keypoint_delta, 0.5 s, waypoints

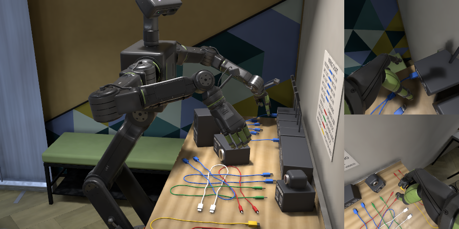R 219 504 1149, 38 84 39, 42 22 -88, 19, tips 15 30 125, 21 64 125, 4 64 125, -12 65 122, -27 67 109. L 519 731 2033, 32 94 -6, -21 1 -98, 96, tips 15 12 123, 24 -105 125, 7 -106 125, -10 -40 66, -21 -39 60. Base. Camera 794, 0 35 94, 100 0 0

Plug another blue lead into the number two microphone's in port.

R500500500498499504502501496t500500500i500500500m500500500r500501500l500500500 L465483443480507531490504466t500481502i500520501m500522500r500500500l500500500 B500500500
